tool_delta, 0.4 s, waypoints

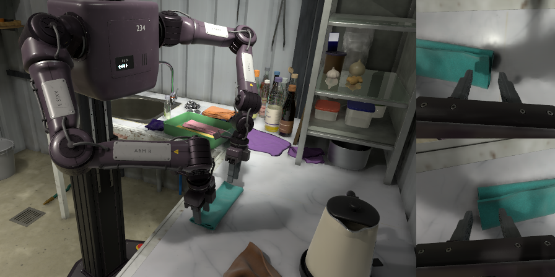R 11 629 808, 10 98 19, 44 -22 87, 44. L 122 627 1025, -10 98 -19, 44 21 87, 44. Camera 676, 2 42 91, 100 -5 0

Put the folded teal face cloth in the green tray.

R496491526500500500500 L497505530500500500500
